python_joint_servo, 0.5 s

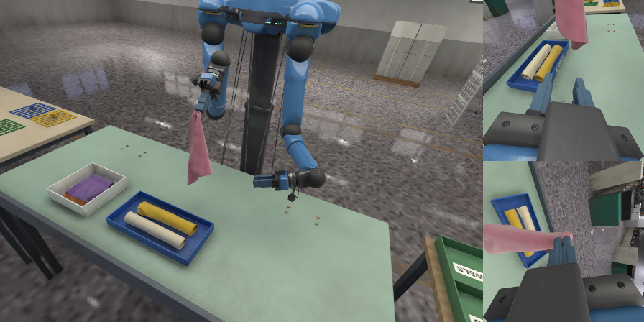R joints -36 21 136 -24 -104 -71, 520 -1 477, 81 11 -57, 58 -5 81, 2. L joints 33 10 82 75 -106 -109, 497 240 223, 29 -92 -26, -94 -21 -28, 35. Torso joints 790. Base. Camera 1186 443 824, -76 -30 -58, -42 90 8
right.servo_j([-0.633, 0.362, 2.378, -0.415, -1.819, -1.244])
right.gripper.move(0.002)
left.servo_j([0.577, 0.183, 1.431, 1.312, -1.849, -1.895])
left.gripper.move(0.035)
torso.move(0.790)
base.move(0.000, 0.000, 0.000)

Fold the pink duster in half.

right.gripper.move(0.000)
